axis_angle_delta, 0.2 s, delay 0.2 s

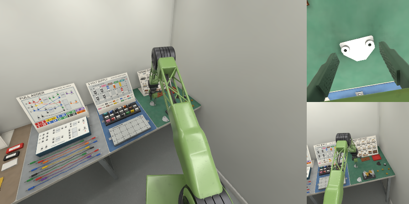R 961 178 38, 0 0 -100, -87 -49 0, 76. Base. Head -1 44. Camera 22 193 920, 73 -1 -69, -2 -100 0

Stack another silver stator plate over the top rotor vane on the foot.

position: 0.1 0.0 -2.6
head: -0.2 0.0
